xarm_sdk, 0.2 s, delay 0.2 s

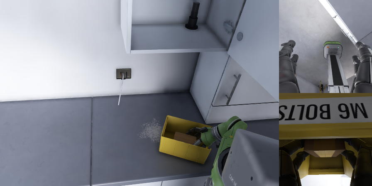R 307 -577 47, 63 22 -75, -33 94 0, 65, tips 18 -42 146, 18 39 146, -18 40 146, -18 -42 146. L 681 197 417, 0 0 -100, 0 -100 0, 126, tips 18 74 147, 18 -74 147, -18 -74 147, -18 74 147. Camera 145 158 943, 42 -64 -65, -80 -59 6
right.set_servo_cartesian([307.2, -576.5, 46.8, -180.0, 41.6, -160.7])
right.set_gripper_position(441)
right.move_thumb(18.4, -41.9, 146.1)
right.move_index(18.4, 39.5, 146.2)
right.move_middle(-18.4, 39.8, 146.4)
right.move_ring(-18.4, -41.8, 146.3)
left.set_servo_cartesian([681.0, 196.7, 416.9, -180.0, 0.2, 0.0])
left.set_gripper_position(850)
left.move_thumb(18.4, 74.0, 146.6)
left.move_index(18.4, -74.1, 146.5)
left.move_middle(-18.4, -74.1, 146.5)
left.move_ring(-18.4, 74.1, 146.5)

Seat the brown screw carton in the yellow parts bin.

right.set_servo_cartesian([307.5, -576.4, 42.7, -180.2, 41.5, -160.8])
right.set_gripper_position(504)
right.move_thumb(18.4, -47.2, 146.1)
right.move_index(18.4, 46.0, 146.4)
right.move_middle(-18.4, 46.3, 146.5)
right.move_ring(-18.4, -47.1, 146.2)
left.set_servo_cartesian([681.7, 196.1, 416.8, -179.9, 0.2, 0.0])
